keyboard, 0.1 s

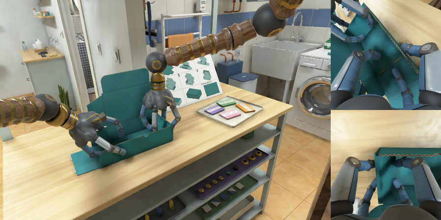R -42 479 800, 0 100 -1, -97 0 23, 69, tips 0 -44 179, 45 0 179, 0 44 178, -44 0 179. L -215 470 686, 58 73 37, 54 0 -84, 145, tips 0 70 179, 35 0 179, 2 -95 181, -42 -1 179. Base. Camera 1377, -2 44 90, 100 4 0

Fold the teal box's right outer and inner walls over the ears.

R> d1 f1 x13 thumb 0 6 0 index 1 1 0 middle 0 -5 0 ring 6 0 0 L> x15
